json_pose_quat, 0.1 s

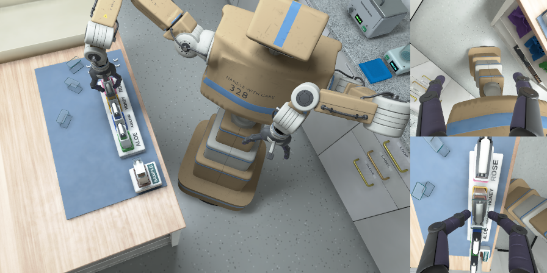R 191 -553 190, 0 -1 -100, -67 74 -1, 31, tips 0 -23 146, 0 25 146. L 270 84 311, 0 0 -100, 0 -100 0, 126, tips 0 75 146, 0 -74 147. Base. Camera 725 -76 1269, -40 -4 -91, -32 94 10
{"right": {"position": [0.191, -0.553, 0.190], "rotation": [0.002, 0.359, -0.933, 0.005], "gripper": 0.031, "thumb": [0.000, -0.023, 0.146], "index": [0.000, 0.025, 0.146]}, "left": {"position": [0.270, 0.084, 0.311], "rotation": [0.001, -1.000, 0.000, 0.001], "gripper": 0.126, "thumb": [0.000, 0.075, 0.146], "index": [0.000, -0.074, 0.147]}, "base": [0.000, 0.000, 0.000]}

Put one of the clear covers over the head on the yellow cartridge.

{"right": {"position": [0.191, -0.554, 0.214], "rotation": [0.002, 0.371, -0.929, 0.005], "gripper": 0.044, "thumb": [0.000, -0.030, 0.146], "index": [0.000, 0.030, 0.146]}}
